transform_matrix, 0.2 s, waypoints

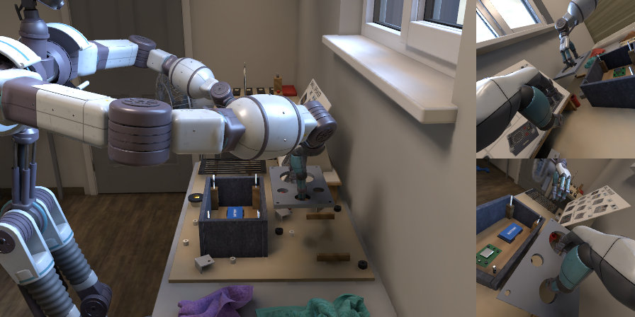R 776 -111 1039, 1 -2 -100, 0 100 -2, 62, tips 21 16 153, 34 99 154, 9 99 154. L 657 263 1037, 31 -35 -88, -58 67 -47, 34, tips 21 -30 153, 34 -85 154, 9 -86 155. Base. Camera 629 -1273 1588, -2 93 -37, 100 1 -3
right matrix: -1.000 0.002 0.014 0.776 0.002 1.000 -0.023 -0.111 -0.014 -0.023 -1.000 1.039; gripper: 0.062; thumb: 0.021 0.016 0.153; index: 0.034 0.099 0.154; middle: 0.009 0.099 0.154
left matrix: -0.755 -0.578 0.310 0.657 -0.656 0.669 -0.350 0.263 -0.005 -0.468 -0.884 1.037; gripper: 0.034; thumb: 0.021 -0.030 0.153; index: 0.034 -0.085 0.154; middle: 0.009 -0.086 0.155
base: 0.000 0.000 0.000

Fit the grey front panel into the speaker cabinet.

right matrix: -1.000 0.004 -0.004 0.720 0.004 1.000 -0.007 -0.103 0.004 -0.007 -1.000 1.059; gripper: 0.048; thumb: 0.024 0.046 0.148; index: 0.033 0.083 0.152; middle: 0.008 0.085 0.151
left matrix: -0.754 -0.581 0.306 0.657 -0.656 0.669 -0.349 0.263 -0.002 -0.464 -0.886 1.038; gripper: 0.035; thumb: 0.022 -0.031 0.153; middle: 0.009 -0.086 0.154
